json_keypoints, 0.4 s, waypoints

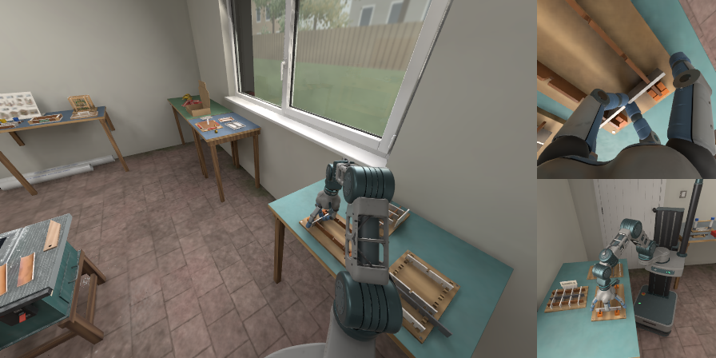R 639 -183 39, 5 2 -100, 89 45 5, 0, tips 0 -8 156, 97 0 156, 0 9 157, -98 0 156. Base. Camera 28 153 712, 81 -9 -57, -11 -99 0
{"arm": {"points": [633.2, -186.2, 158.9, 629.8, -187.8, 38.5, 647.6, -178.9, 39.5], "thumb": [0.0, -8.0, 156.4], "index": [96.8, 0.0, 155.8], "middle": [0.0, 8.8, 157.0], "ring": [-97.6, 0.0, 155.7]}, "base": [0.0, 0.0, 0.000]}

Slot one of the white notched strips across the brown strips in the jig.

{"arm": {"points": [633.3, -186.2, 158.6, 626.3, -189.5, 38.0, 651.1, -177.0, 39.4], "thumb": [0.0, -12.9, 156.9], "index": [96.9, 0.0, 155.7], "middle": [0.0, 14.1, 157.6], "ring": [-97.5, 0.0, 155.7]}, "base": [0.1, 0.0, 0.000]}
